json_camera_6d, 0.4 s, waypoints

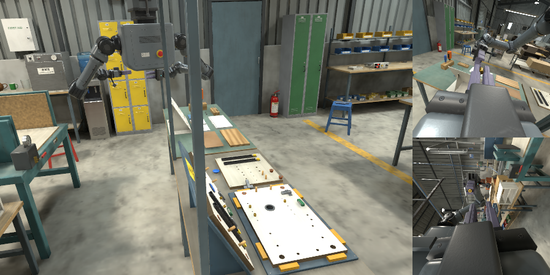R -474 -500 2199, -89 21 -41, -5 84 53, 24. L -598 -510 2126, 89 -20 42, 46 28 -84, 10. Base. Camera 821, -4 -93 -37
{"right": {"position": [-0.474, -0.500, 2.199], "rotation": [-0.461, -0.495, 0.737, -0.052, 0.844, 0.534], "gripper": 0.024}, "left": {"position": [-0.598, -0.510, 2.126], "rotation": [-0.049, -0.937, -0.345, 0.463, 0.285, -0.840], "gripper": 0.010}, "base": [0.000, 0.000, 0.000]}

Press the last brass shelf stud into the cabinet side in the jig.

{"right": {"position": [-0.474, -0.501, 2.199], "rotation": [-0.461, -0.489, 0.741, -0.053, 0.848, 0.527], "gripper": 0.024}, "left": {"position": [-0.598, -0.510, 2.126], "rotation": [-0.053, -0.935, -0.350, 0.455, 0.289, -0.842], "gripper": 0.000}, "base": [0.000, 0.005, 0.031]}
